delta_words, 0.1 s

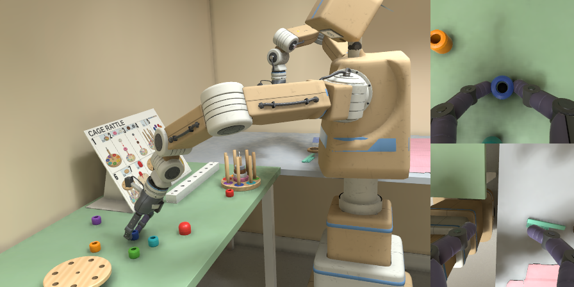R 242 294 1564, 0 100 0, 39 0 92, 60, tips 0 -39 146, 0 38 147. L -254 474 968, -49 85 20, 39 0 92, 23, tips 0 20 146, 0 -19 146. Base. Camera 495, -2 24 97, 100 7 0

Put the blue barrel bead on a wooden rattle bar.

R right 0 close 1t500500500i500500500 L right 5 up 16 away 5 close 15t500492497i500511496 B500500500
